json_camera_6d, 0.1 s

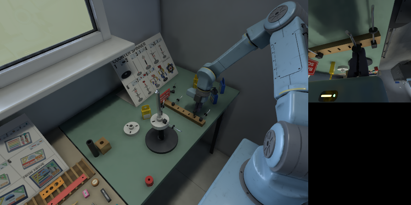R 223 33 917, -12 84 53, 70 45 -56, 2. Base. Camera 738, -8 -72 -69
{"arm": {"position": [0.223, 0.033, 0.917], "rotation": [0.709, -0.302, 0.637, 0.696, 0.448, -0.561], "gripper": 0.002}, "base": [0.000, 0.000, 0.000]}

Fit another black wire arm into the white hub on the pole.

{"arm": {"position": [0.203, 0.007, 0.889], "rotation": [0.815, -0.220, 0.536, 0.566, 0.505, -0.652], "gripper": 0.000}, "base": [0.000, 0.000, 0.000]}
